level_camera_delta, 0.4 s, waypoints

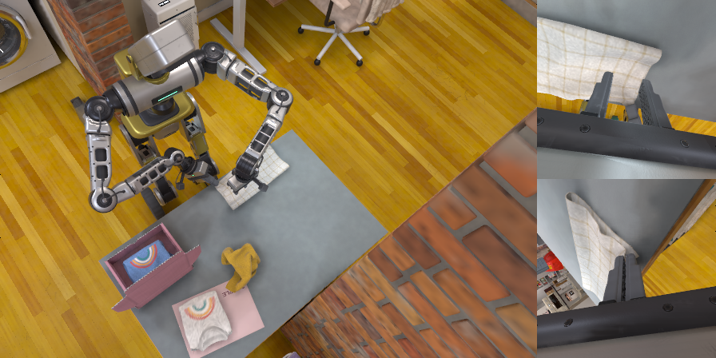R -87 1524 682, 69 70 -16, -68 71 16, 1. L 14 1453 631, -9 100 1, -74 -6 -68, 34. Base. Camera 1546, 8 90 42, 100 -8 0

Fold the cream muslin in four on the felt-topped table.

R500500500500500500499 L477527470506508497500 B500500500
